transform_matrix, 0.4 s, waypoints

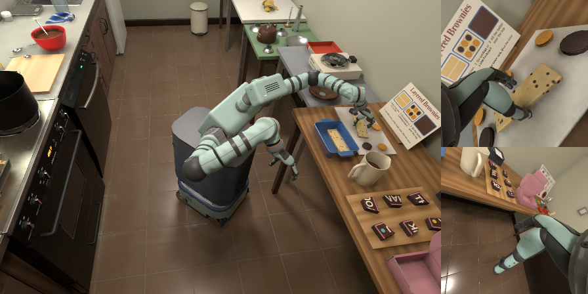R 499 -255 1041, 0 0 -100, 100 0 0, 81, tips 13 -10 103, 18 89 104, 3 90 105. L 676 399 892, 0 0 -100, -89 -45 0, 60, tips 13 -3 105, 18 -76 105, 4 -75 105. Base. Camera 636 -908 1858, -36 55 -75, 81 59 4
right matrix: -0.001 1.000 -0.002 0.499 1.000 0.001 0.000 -0.255 0.000 -0.002 -1.000 1.041; gripper: 0.081; thumb: 0.013 -0.010 0.103; index: 0.018 0.089 0.104; middle: 0.003 0.090 0.105
left matrix: 0.451 -0.892 0.002 0.676 -0.892 -0.451 0.002 0.399 -0.001 -0.002 -1.000 0.892; gripper: 0.060; thumb: 0.013 -0.003 0.105; index: 0.018 -0.076 0.105; middle: 0.004 -0.075 0.105
base: 0.000 0.000 0.000

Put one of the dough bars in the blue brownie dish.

right matrix: -0.001 1.000 -0.001 0.499 1.000 0.001 0.000 -0.255 0.000 -0.001 -1.000 1.041
left matrix: 0.452 -0.892 0.002 0.676 -0.892 -0.452 0.000 0.399 0.001 -0.002 -1.000 0.887; gripper: 0.054; thumb: 0.013 -0.005 0.105; index: 0.018 -0.072 0.105; middle: 0.004 -0.072 0.105
